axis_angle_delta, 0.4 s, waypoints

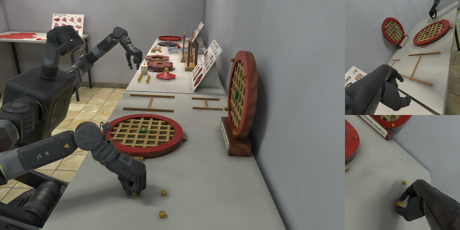R 552 -417 17, 5 0 -100, 100 0 5, 4, tips 15 32 124, 17 57 126, 7 44 70, -10 40 62, -21 39 56. L 402 473 154, 13 -10 -99, -75 64 -17, 27, tips 15 -18 124, 15 -76 125, 6 -44 74, -10 -40 66, -22 -39 60. Base. Camera 669 -1014 547, -2 91 -42, 100 4 4

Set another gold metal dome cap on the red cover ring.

right position: -0.1 0.3 2.7; gripper: 0.0; thumb: 0.1 1.1 -0.3; index: 0.1 -1.1 -0.4; middle: 0.0 0.0 -0.4; ring: 0.0 0.0 -0.4; little: 0.0 0.1 -0.3
left position: 0.0 0.0 0.0; gripper: 2.7; thumb: 0.0 0.0 0.0; index: 0.0 0.0 0.0; middle: 0.0 0.0 0.0; ring: 0.0 0.0 0.0; little: 0.1 0.0 -0.1
base: 0.0 0.0 0.0
